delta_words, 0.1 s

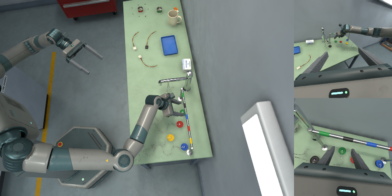R 89 1206 431, 60 79 10, 17 0 -99, 69. L -398 952 626, 77 43 -48, -37 -31 -88, 128. Camera 1299, -9 92 39, 99 10 0

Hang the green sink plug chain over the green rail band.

R right 9 down 25 away 1 tipaway 0 L right 0
